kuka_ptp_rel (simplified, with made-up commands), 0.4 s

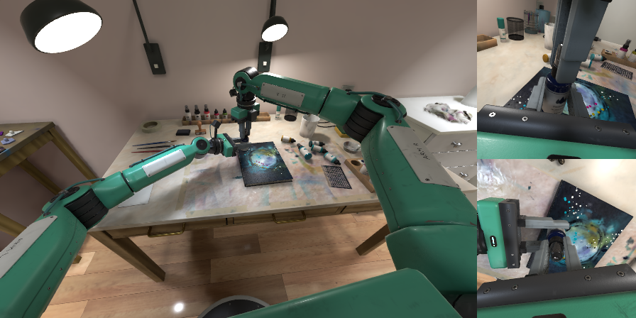R joints 98 28 -90 76 -85 95 -163, 696 -156 138, 1 0 -100, 52 -85 1, 22. L joints 70 17 -79 79 120 -19 128, 698 -163 92, 26 -95 -18, -96 -27 -1, 32. Torso joints 477. Base. Camera 139 -17 497, 74 -15 -66, -20 -98 0

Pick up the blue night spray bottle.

R: PTP_REL {A1 -0.18, A2 -0.11, A3 0.23, A4 -0.71, A5 0.71, A6 0.30, A7 -0.56}
R: GRIP(38.4)
L: GRIP(0.0)
